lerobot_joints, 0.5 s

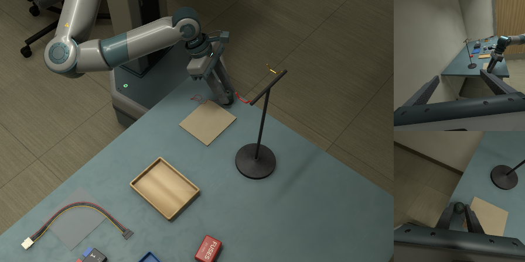R joints 16 57 -21 129 -133 84 33, 539 -361 31, 47 8 -88, 18 -98 0, 35. L joints 51 35 -31 113 -93 58 -25, 641 46 320, 33 -90 -29, -94 -30 -16, 128. Torso joints 642. Camera 953 -1085 1054, -33 46 -83, 82 57 -2
{"right_j1.pos": 15.9, "right_j2.pos": 57.3, "right_j3.pos": -21.0, "right_j4.pos": 128.9, "right_j5.pos": -132.6, "right_j6.pos": 83.8, "right_j7.pos": 33.1, "right_grip.pos": 27, "left_j1.pos": 50.6, "left_j2.pos": 35.2, "left_j3.pos": -30.9, "left_j4.pos": 112.9, "left_j5.pos": -93.1, "left_j6.pos": 58.4, "left_j7.pos": -25.3, "left_grip.pos": 100, "t1.pos": 641.9}

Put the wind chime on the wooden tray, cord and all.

{"right_j1.pos": 22.2, "right_j2.pos": 60.7, "right_j3.pos": -17.1, "right_j4.pos": 134.5, "right_j5.pos": -124.2, "right_j6.pos": 92.3, "right_j7.pos": 38.6, "right_grip.pos": 20, "left_j1.pos": 50.6, "left_j2.pos": 35.2, "left_j3.pos": -30.9, "left_j4.pos": 112.9, "left_j5.pos": -93.1, "left_j6.pos": 58.4, "left_j7.pos": -25.3, "left_grip.pos": 100, "t1.pos": 642.0}
